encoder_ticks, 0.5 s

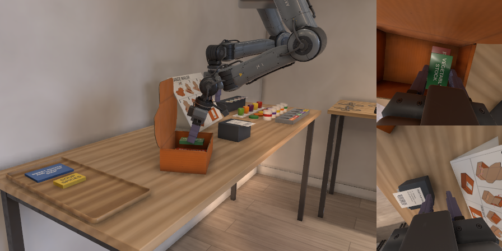R joints -36 17 -18 126 -29 -86 -5, 177 -160 178, 0 -1 -100, 85 -53 1, 34. L joints -33 7 -27 103 26 -52 1, 235 141 73, 29 0 -96, -2 -100 0, 50. Torso joints 730. Base. Camera 93 1259 402, 14 -96 -24, -99 -14 2
1640,2236,1843,3477,1720,1066,1993,34,1674,2129,1746,3221,2340,1457,2062,50,730,0,0,2048

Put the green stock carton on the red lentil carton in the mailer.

1639,2235,1845,3477,1720,1067,1992,34,1700,2110,1768,3131,2288,1511,2093,65,730,0,0,2048
